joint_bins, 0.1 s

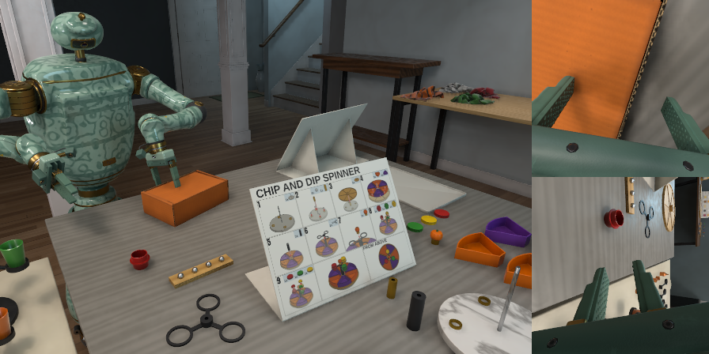R joints 92 87 -109 141 19 -62 17, 478 -335 167, 87 1 -50, 50 -1 87, 29. L joints 77 14 -82 100 90 -113 26, 486 3 77, 26 -2 -97, -96 6 -26, 100. Torso joints 273. Base. Camera 1459 -819 617, -51 77 -39, 83 55 -1

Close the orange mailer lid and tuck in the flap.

128 128 128 128 128 128 128 66 128 128 128 128 128 128 128 231 128 128 128 128
